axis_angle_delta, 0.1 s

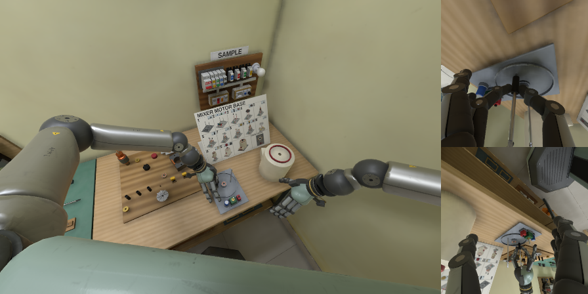R 400 -207 947, 11 46 -88, -97 25 1, 126, tips 0 -75 145, 23 74 147, 0 74 147, -23 74 146. L 457 66 872, -4 -43 -90, 100 1 -5, 8, tips 0 15 144, 23 -79 145, 0 -11 146, -23 -78 145. Base. Head 7 51. Camera 131 8 1570, 62 7 -78, 11 -99 0

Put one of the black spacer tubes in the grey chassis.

right position: 0.0 0.0 0.0; thumb: 0.0 0.0 0.0; index: 0.0 0.0 0.0; middle: 0.0 0.1 0.0; ring: 0.0 -0.1 0.0
left position: 0.0 0.0 -0.9; rotation: 0.03 -0.92 0.40 0.1; gripper: 0.0; thumb: 0.0 -1.0 -0.4; index: 0.0 0.0 0.0; middle: 0.0 1.4 -0.6; ring: 0.0 0.0 0.0
base: 0.0 0.0 0.0
